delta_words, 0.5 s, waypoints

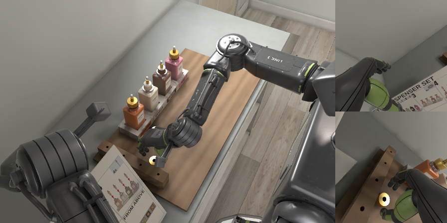R -50 863 507, 0 100 0, -84 0 54, 52, tips 15 13 124, 23 80 125, 6 80 125, -10 40 66, -22 39 59. L -216 509 243, 0 100 0, 86 0 -51, 96, tips 15 12 123, 21 -106 124, 4 -106 125, -13 -107 122, -28 -104 102. Base. Camera 920, -1 78 63, 100 1 0

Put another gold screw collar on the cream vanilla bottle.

R right 1 down 27 close 23t500515500i500487500m500486500r500500500l500500500 L right 0t500500500 B500500500
